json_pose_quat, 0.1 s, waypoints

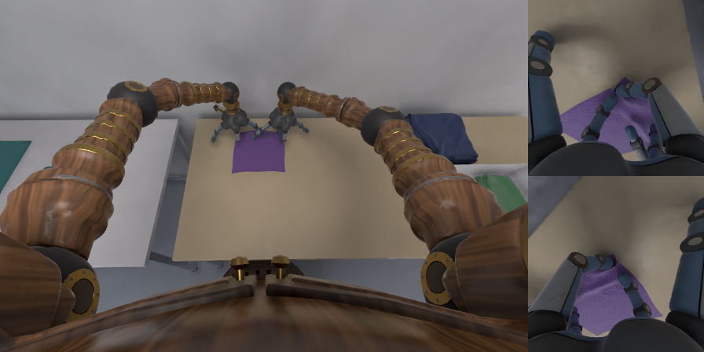R 804 -109 816, 3 3 -100, -99 -15 -3, 21, tips 0 -22 177, 143 0 161, 0 18 176, -142 0 161. L 803 112 815, -1 -2 -100, 99 16 -1, 3, tips 0 14 172, 128 0 170, 0 -9 169, -128 0 171. Base. Camera 104 -2 1703, 46 -1 -89, -3 -100 0
{"right": {"position": [0.804, -0.109, 0.816], "rotation": [0.020, -0.757, 0.653, 0.001], "gripper": 0.021, "thumb": [0.000, -0.022, 0.177], "index": [0.143, 0.000, 0.161], "middle": [0.000, 0.018, 0.176], "ring": [-0.142, 0.000, 0.161]}, "left": {"position": [0.803, 0.112, 0.815], "rotation": [0.001, 0.648, 0.762, -0.010], "gripper": 0.003, "thumb": [0.000, 0.014, 0.172], "index": [0.128, 0.000, 0.170], "middle": [0.000, -0.009, 0.169], "ring": [-0.128, 0.000, 0.171]}, "base": [0.000, 0.000, 0.000]}

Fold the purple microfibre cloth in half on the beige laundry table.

{"right": {"position": [0.802, -0.110, 0.815], "rotation": [0.015, -0.757, 0.653, 0.001], "gripper": 0.013, "thumb": [0.000, -0.015, 0.175], "index": [0.144, 0.000, 0.160], "middle": [0.000, 0.013, 0.174], "ring": [-0.141, 0.000, 0.161]}, "left": {"position": [0.802, 0.111, 0.815], "rotation": [0.000, 0.648, 0.762, -0.011], "gripper": 0.000, "thumb": [0.000, 0.012, 0.173], "index": [0.119, 0.000, 0.175], "middle": [0.000, -0.008, 0.171], "ring": [-0.120, 0.000, 0.176]}}
